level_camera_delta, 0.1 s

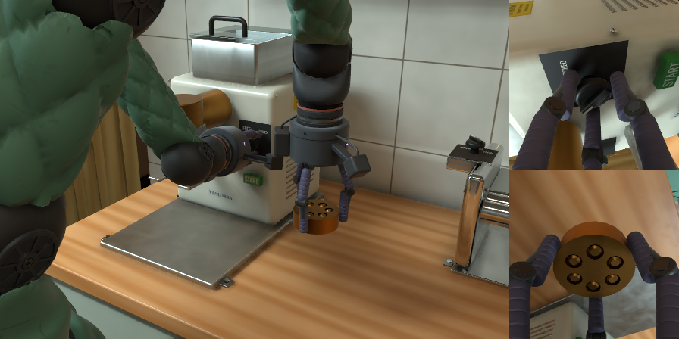R 88 362 700, 0 100 0, -53 0 -85, 66. L -13 339 953, 37 21 90, 28 90 -33, 33. Camera 538, 0 38 92, 100 1 0

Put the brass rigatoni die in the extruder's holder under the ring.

R500499500500500500491 L501499501499500499524
